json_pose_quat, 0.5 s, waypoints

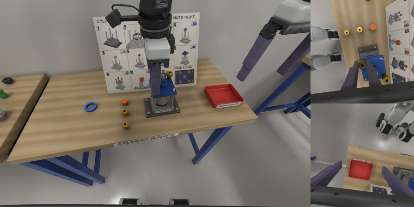R 455 -313 197, 0 0 -100, -21 98 0, 128. L 447 4 142, 0 0 -100, 99 14 0, 24. Base. Head 0 50. Camera 147 1 424, 64 1 -77, 1 -100 0
{"right": {"position": [0.455, -0.313, 0.197], "rotation": [0.002, 0.105, -0.994, -0.001], "gripper": 0.128}, "left": {"position": [0.447, 0.004, 0.142], "rotation": [0.000, 0.656, 0.755, 0.000], "gripper": 0.024}, "base": [0.000, 0.000, 0.000], "head": [0.008, 0.878]}

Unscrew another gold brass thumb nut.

{"left": {"position": [0.447, 0.004, 0.141], "rotation": [-0.001, 0.655, 0.756, 0.000], "gripper": 0.039}}
